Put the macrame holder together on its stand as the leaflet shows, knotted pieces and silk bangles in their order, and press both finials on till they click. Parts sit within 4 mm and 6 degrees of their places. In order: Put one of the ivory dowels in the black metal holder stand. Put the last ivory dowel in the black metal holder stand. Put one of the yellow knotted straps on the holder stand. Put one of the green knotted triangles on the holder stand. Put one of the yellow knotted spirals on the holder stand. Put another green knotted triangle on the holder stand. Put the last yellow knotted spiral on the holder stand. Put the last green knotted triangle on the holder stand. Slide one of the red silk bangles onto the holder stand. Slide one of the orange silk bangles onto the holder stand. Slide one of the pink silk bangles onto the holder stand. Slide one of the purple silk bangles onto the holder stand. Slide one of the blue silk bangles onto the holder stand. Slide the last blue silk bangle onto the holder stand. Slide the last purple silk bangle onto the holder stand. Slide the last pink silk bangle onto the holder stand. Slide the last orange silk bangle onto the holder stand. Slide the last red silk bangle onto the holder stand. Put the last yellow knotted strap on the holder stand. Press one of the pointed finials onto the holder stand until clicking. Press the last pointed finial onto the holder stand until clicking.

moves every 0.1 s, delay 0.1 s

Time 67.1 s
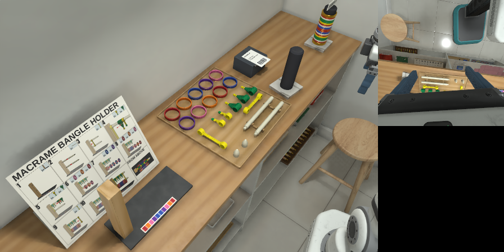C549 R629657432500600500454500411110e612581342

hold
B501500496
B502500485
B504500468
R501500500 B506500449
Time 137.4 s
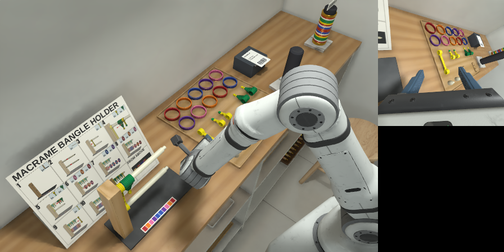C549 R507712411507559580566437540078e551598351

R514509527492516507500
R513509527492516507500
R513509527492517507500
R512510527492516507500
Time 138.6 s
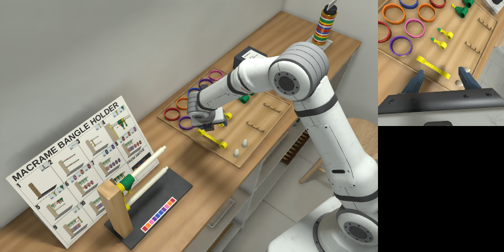C549 R522725447527588538596474493078e555606380

R507511524494516509500
R506511524494516509500
R506512523493515509500
R506512522493515509500
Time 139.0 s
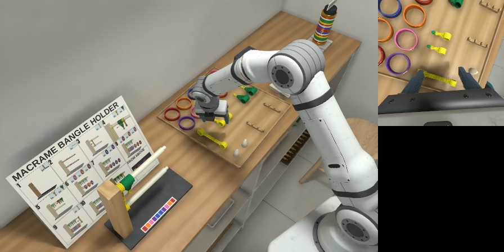C549 R525730457522595524595485472078e557611390

R505512521493516509500
R504512520494516510500
R504513518494515510500
R503512517493515510500
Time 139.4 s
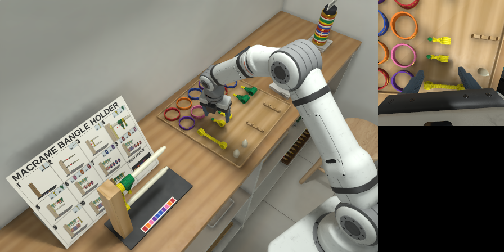C549 R527735465512599511588494452078e561617400

R502512515493514509500
R501509511495511507500
R501506506497508505500
hold
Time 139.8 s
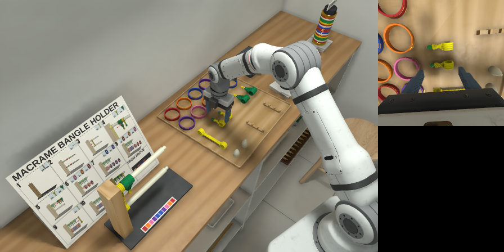C549 R527740471502600501579499438078e564623407

R500501501
hold
hold
R501507499500499500500
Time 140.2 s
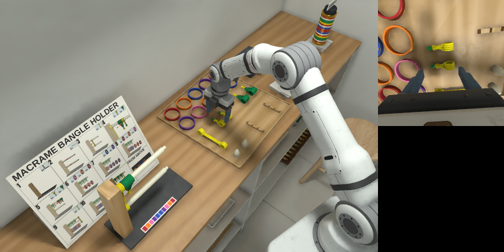C549 R527741471500600500577500436078e564624408

R501515498500498501500
R501522498
R501522499500499500500
R500516500500499500500
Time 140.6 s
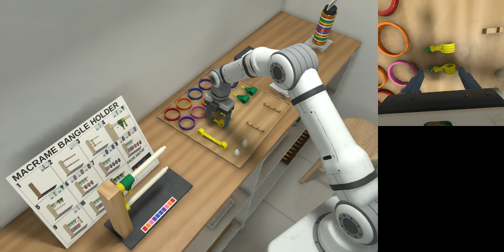C549 R528747471500600500578500437078e564627410

R500508500
R500502500
hold
R500500500500500500460
R500500500500500500460
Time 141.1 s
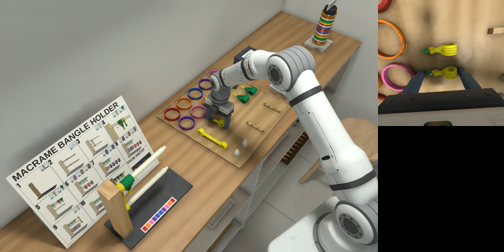C549 R528751471500600500578500438078e563629411

R500500500500500500460
R500500500500500500460
R500499500500500500460
R500499500500500500490
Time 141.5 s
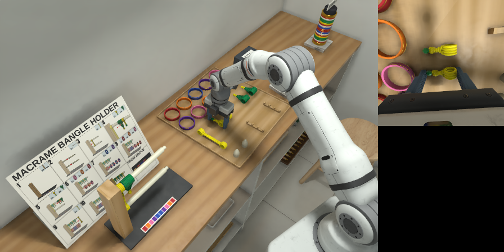C549 R528751471500600500578500438066e563629411

R500499500500500500490
R500496500500500500490
R500491500
R501485499
R501482499
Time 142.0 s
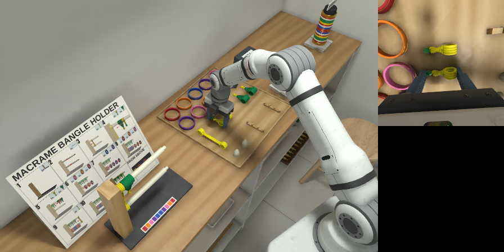C549 R528750471500600500578500438066e563628411

R500483500
R500487500
R500493500
hold
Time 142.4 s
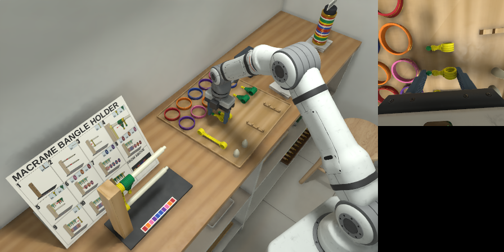C549 R528742471500600500578500438066e565625409

hold
hold
R499498498501498499500
R498496496503495497500
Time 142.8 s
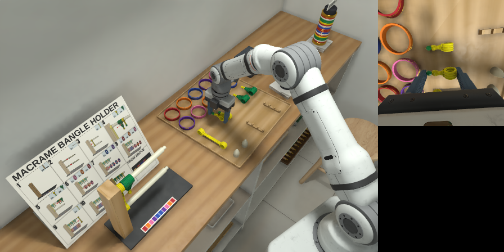C549 R528742471500600500578500438066e565624409

R497493494506491494500
R496491491508487492500
R495489490508486491500
R495488489508485490500
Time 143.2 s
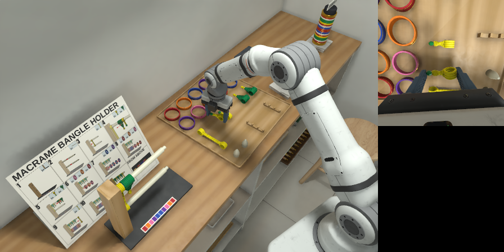C549 R526739468508599509587497450066e562621404

R494488489508485490500
R493488488509485491500
R493488487509485491500
R494487487508485491500
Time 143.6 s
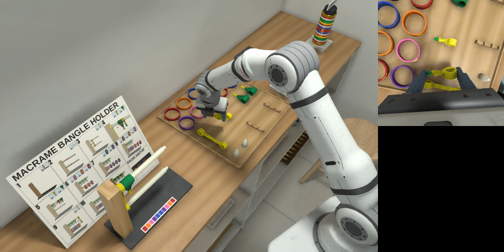C549 R524734463518595524595490469066e558616397

R493487487508485491500
R493487487508485492500
R492487486508485492500
R492487486508485492500
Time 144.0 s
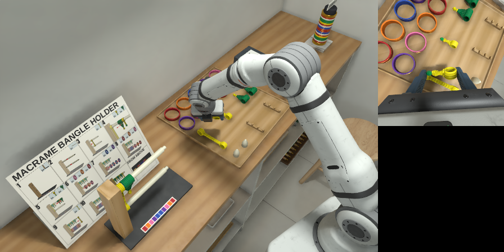C549 R521729458523589539597480489066e555612389

R492487486509484491500
R493487486509484492500
R492487485508485492500
R492487485508485492500
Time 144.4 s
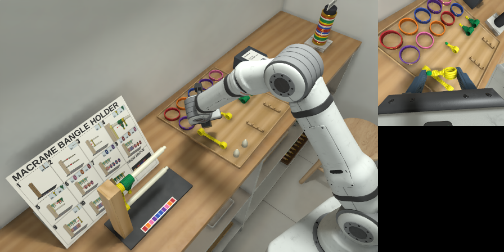C549 R517723452522580555595469508066e553607381

R491487485508485492500
R491487485509484492500
R491487485509484493500
R491488485508484493500
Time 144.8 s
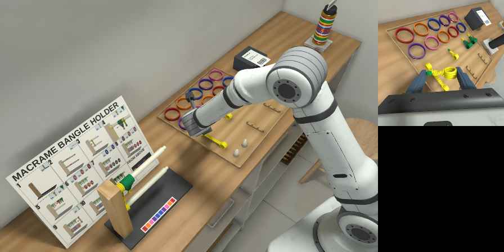C549 R513718446517570569586456524066e552604373

R491489484508485493500
R491488484509485493500
R491489484509484493500
R491489484509484493500
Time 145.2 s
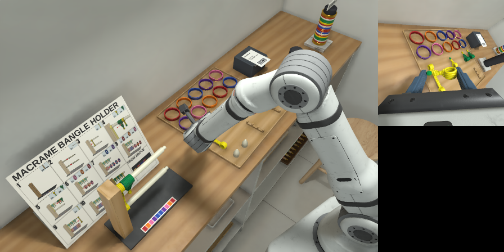C549 R510713439507560580574444536066e552601367

R490489484509484493500
R490489484509484493500
R490490484509484493500
R489491483509485493500
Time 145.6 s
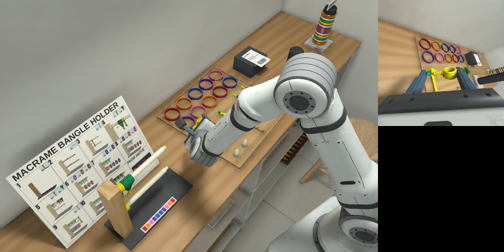C549 R505708432493549587558431544066e553599362

R489492483509485493500
R488492483509484493500
R488493483509484494500
R488494483509484494500
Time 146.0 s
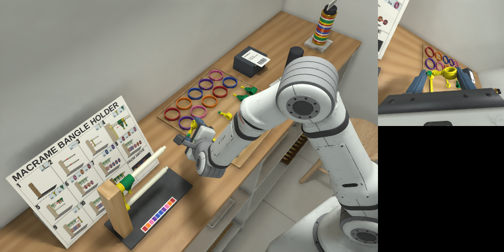C549 R500705425477539589540420545066e552598358

R488495483509484494500
R487495483510484493500
R487495483510484494500
R487496483510484494500
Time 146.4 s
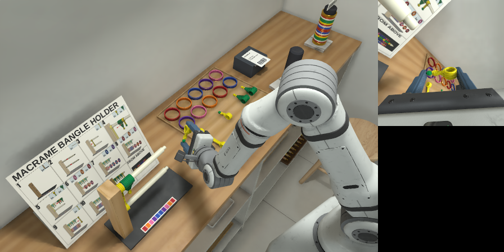C549 R495702418460530587522411541066e551598356

R487497483509485494500
R486497482509485494500
R486497482510484494500
R486498483510484494500
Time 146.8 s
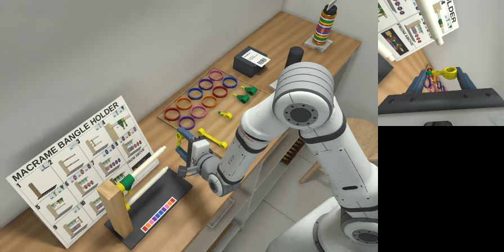C549 R489701410444523579505405531066e550599355

R487499484510484494500
R487499485509485494500
R490499489507488496500
R493499492505492497500
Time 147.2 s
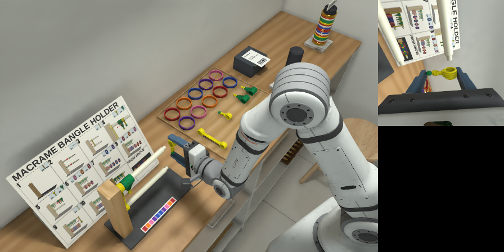C549 R484701404429518568491402517066e549600356

hold
R499500499
hold
hold
R497499499501498501500
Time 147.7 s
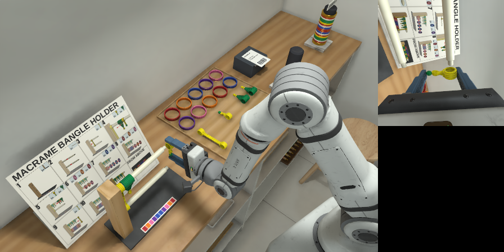C549 R482701403426517565489402514066e549600357

R493498498501497501500
R491498495
R491499492
R492499490
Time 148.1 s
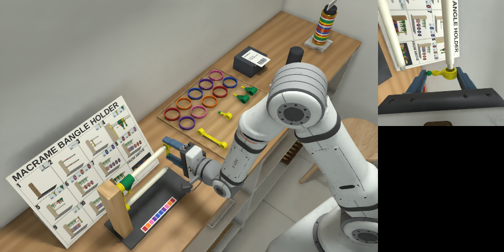C549 R480700402424516563489401513066e548601356

R493500492
R497500496
R499500498
hold
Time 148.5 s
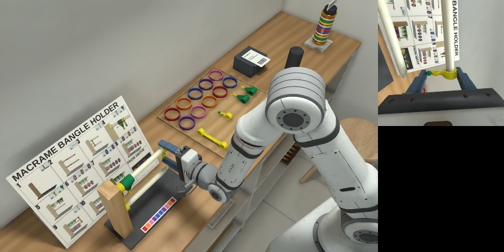C549 R477700399424516564489401513066e547601354

hold
R497500496
R492499490
R486499482
